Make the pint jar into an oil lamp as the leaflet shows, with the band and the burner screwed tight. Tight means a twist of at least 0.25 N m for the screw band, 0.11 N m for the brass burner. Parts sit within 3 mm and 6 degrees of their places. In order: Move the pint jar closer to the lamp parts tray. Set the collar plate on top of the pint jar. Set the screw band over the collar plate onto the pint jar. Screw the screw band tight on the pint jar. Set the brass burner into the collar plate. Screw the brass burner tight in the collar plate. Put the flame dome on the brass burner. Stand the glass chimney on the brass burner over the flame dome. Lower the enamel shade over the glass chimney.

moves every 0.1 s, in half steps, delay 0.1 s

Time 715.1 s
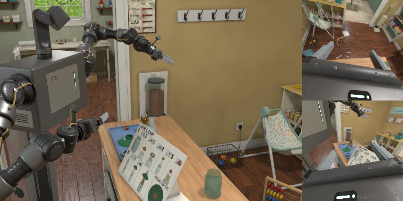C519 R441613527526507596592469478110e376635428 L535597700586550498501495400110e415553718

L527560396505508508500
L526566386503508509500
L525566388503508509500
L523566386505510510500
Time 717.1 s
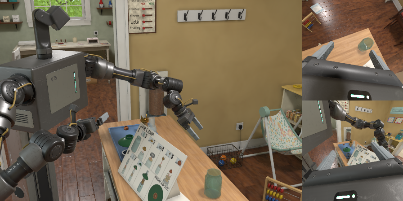C519 R441613527526507596592469478110e376635428 L560663588563576481468502405110e499616659

L524570404500508504500
L523570417500508504500
L522568433500506504500
L522562455499504502500
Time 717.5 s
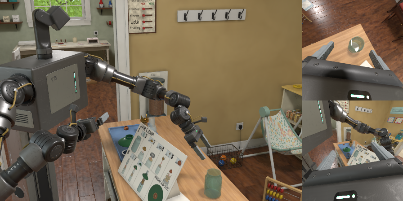C519 R441613527526507596592469478110e376635428 L565677566557579477461501408110e501622640

L519556474
L513534491
L504514500
hold
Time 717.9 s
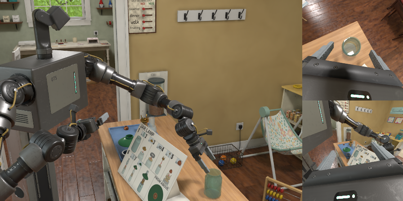C519 R441613527526507596592469478110e376635428 L569690557555580476459500409110e500625630

hold
hold
L507520497
L512538493499502502500
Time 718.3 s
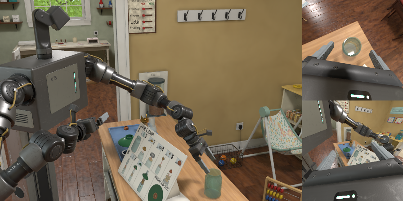C519 R441613527526507596592469478110e376635428 L569690557556579475459500409110e500625631

L513546491
L513540494
L512538496
L512536496
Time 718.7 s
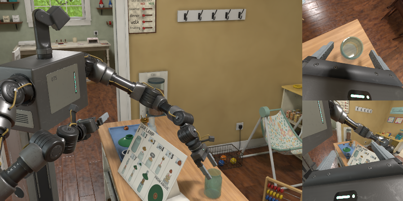C519 R441613527526507596592469478110e376635428 L572699556554580474458499409110e499628625

L510536495
L510536495
L509534497
L508532495
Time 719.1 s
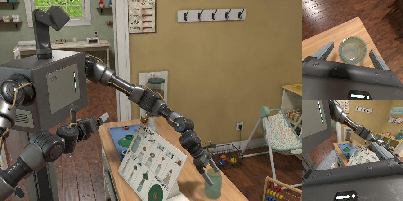C519 R441613527526507596592469478110e376635428 L575706555554580474458499409110e497630619

L506520499
L503506499
L500500500
hold
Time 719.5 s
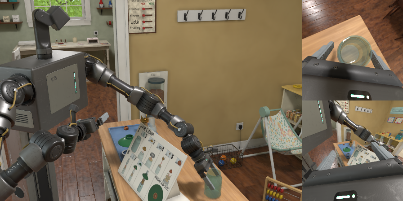C519 R441613527526507596592469478110e376635428 L576711554555580474458499409110e496631614

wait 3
L498500499
hold
hold
L501500498
hold
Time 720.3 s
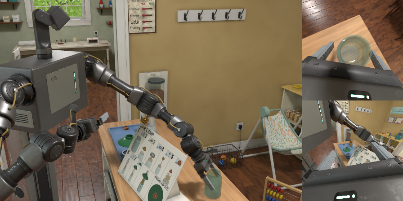C519 R441613527526507596592469478110e376635428 L576711554555580475458500409110e496631614

hold
L499500502500500500460
L499500502500500500460
L499500502500500500460
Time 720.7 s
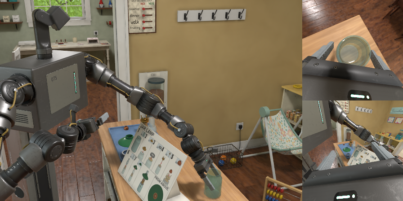C519 R441613527526507596592469478110e376635428 L576711554555580474458499409107e496631613

L500500500500500500460
L500500500500500500460
L500500500500500500490
L500500500500500500490
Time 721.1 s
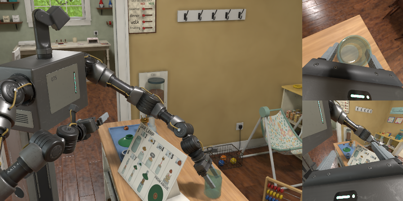C519 R441613527526507596592469478110e376635428 L576711554555580474458499409082e496631613

L500500500500500500490
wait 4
L501472503
L497446508500498500500
L492432528500494500500
L478440552500492500500
L470454580498488499500
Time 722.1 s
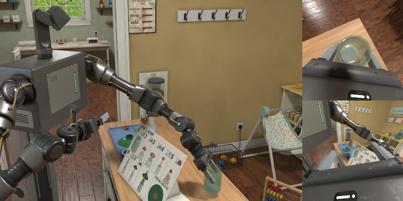C519 R442614527526507596592469478110e376635428 L575703556555580476460500408082e498628621

L463470595498484499500
L458486609500482500500
L455492614500480500500
L453500617500480500500
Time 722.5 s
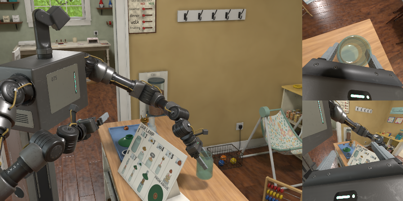C519 R441613527526507596592469478110e376635428 L568696572557579480468499405082e497629644

L453502617500480500500
L453506617499480502500
L455506618500480500500
L455508618500480500500
